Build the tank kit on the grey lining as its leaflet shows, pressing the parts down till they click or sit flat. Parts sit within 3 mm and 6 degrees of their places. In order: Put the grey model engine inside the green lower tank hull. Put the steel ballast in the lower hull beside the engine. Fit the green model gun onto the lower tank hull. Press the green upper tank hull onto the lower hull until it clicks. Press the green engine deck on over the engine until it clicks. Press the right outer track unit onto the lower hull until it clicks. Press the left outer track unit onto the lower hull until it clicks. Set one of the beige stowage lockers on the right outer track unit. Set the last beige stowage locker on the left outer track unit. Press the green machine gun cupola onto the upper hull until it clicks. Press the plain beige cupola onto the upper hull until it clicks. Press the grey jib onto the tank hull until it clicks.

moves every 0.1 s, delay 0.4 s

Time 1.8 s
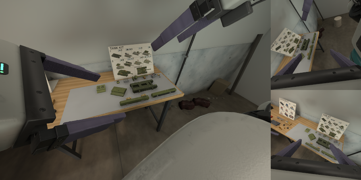C541 R526520332453567558577499564128e619519292 L482542292549567557557525422128e393544238

hold
B504500496
B515500485
B529499471
R499501503 L499501503 B542498458
B552498449
R501501501 B557497443
B559497441
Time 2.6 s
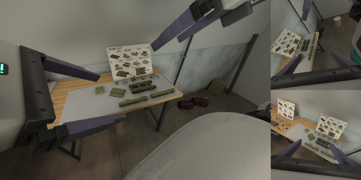C541 R526520332453567558577499564128e619519293 L482542292548566557557525422128e393544239

B557497443
L501500500 B551498449
B541498458
B528499471
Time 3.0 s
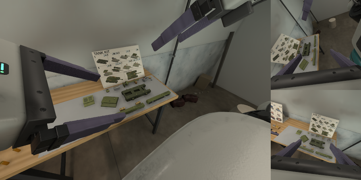C541 R527520332453567558577499564128e619520293 L482542292549566557557525422128e393544239

R501499499 B514499485
R500499498 L500499498
hold
hold
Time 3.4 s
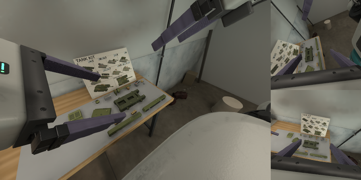C542 R527521332453567558577499564128e619519292 L482542292549567556557525422128e393544238

hold
hold
hold
L500499499
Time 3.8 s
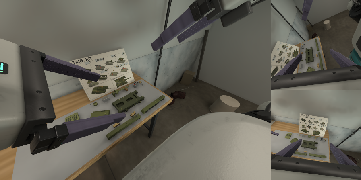C541 R526520332453567558577499564128e619519293 L482542292549566557557525422128e393544239

R501501503499499499500 L498495498
R503503507498497499500 L494490496500499500500
R502512517497495498500 L484483493500497500500
R500522528497494497487 L474478489500494500500
R497529536497494497500e474548547 L463477488500490500500
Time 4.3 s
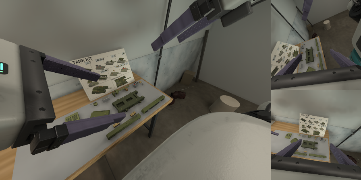C541 R526520332453567558577499564128e619519293 L482541291549567557557525422128e393544238

R494533540497494497466e468552542 L456481487500488500500
R492536541497495497500 L452485487499487500500
R492536541498496496460e493520506 L451489487499487500500
R490536541498496497469e500506499 L451492488500486500500
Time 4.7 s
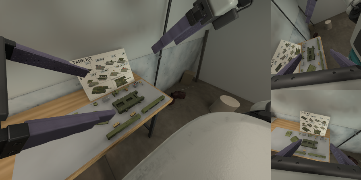C541 R527527341451571551571499570128e612534307 L473533288545566560562525426128e388538232

R490536541498496497478e496505503 L451495489500485500500
R488537541499496498500e490511508 L451497490500485501500e487497461
R487537540500497498500e483517512 L451498490500486501500e490496456
R487538539500497498500 L450499490500485500500e492501460
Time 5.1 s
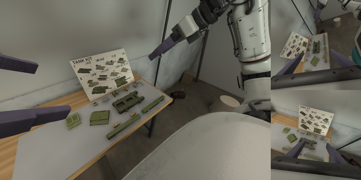C541 R523543359450575543565500576076e606546313 L452527282532566568576525440128e380537218

R486539538499498498500 L450502490499485500500e495503465
R486541536499498499500 L451504491499485500500
R486543535500498499500 L451505491500485500500
R486544533500499499500 L451507491500485501500
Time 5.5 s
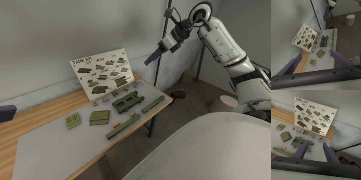C541 R518559376450578537560500580064e600553318 L430526277516566573587525458128e376537200

R485545530500499499500 L451509491500485501500
R485547527501499499500 L452512491500485500500
R486548523501499499500 L454517492500485500500
R487546519 L460522493500487500500
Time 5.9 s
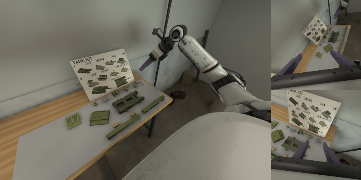C541 R511578392450580534557501582064e589561323 L408528273500566575595525479128e375540185

R489541515 L469524494500490501500
R493529509 L482520496
R497516504 L494514498500498500500
R499507502 L499506500
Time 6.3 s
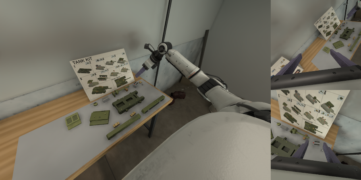C541 R505596401451581532555500584064e583567324 L390533270485567573597525498128e377542175

R500502501
L500500500
hold
L500500500
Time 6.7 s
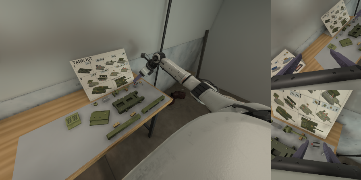C541 R502609405451581532555500583064e578571324 L381542269478567571597525507128e380543163

hold
hold
hold
R499502501
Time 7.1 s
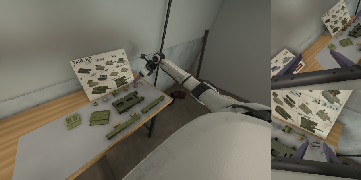C541 R502610406451581533555500583064e578571324 L381542269478566571597525507128e380543163

R498506501
R497512502
R496518503
R495520504
R495519503
R497513502
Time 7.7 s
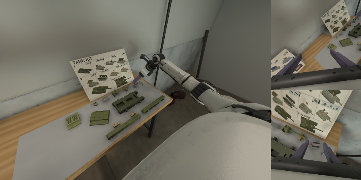C541 R501611406451581533555500583064e577572324 L381542269478566571597525507128e380543163

R498508501
R499504501
hold
hold
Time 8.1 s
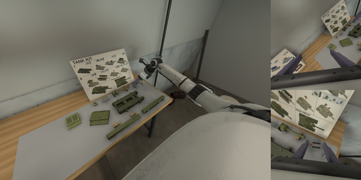C541 R499619407451581532555500583064e574575324 L381542269478566571597525507128e380543163

R501499500500500500483
hold
R500500500
hold
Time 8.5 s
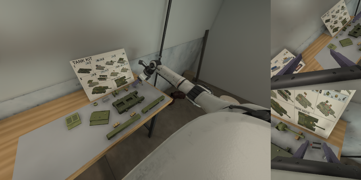C541 R499621408451581533555500583064e574575324 L381542269478566571597525507128e380543163

hold
hold
hold
hold
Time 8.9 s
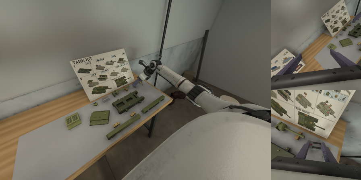C541 R499621408451581533555500583051e574575324 L381542269478566571597525507128e380543163

R500494500
R499487498
R496475491500502500500e504497501
R491467481499503500500
R485469467499505500500
R481475457498506500500
R479484451497507500500
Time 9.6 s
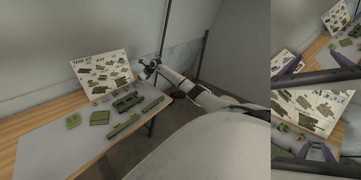C542 R499617407451581533556500583051e575574324 L381542269478567571597525507128e380543163

R477490449497507500500
R476497448498507499500
R476501448498508499500
R477505448497508500500e481517497
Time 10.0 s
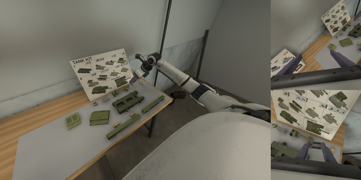C541 R492604392454581536563501578051e578573323 L381542269478566571597525507128e380543164

R478508449497507500500
R480513455498507500500
R483516462498506500500
R489516476
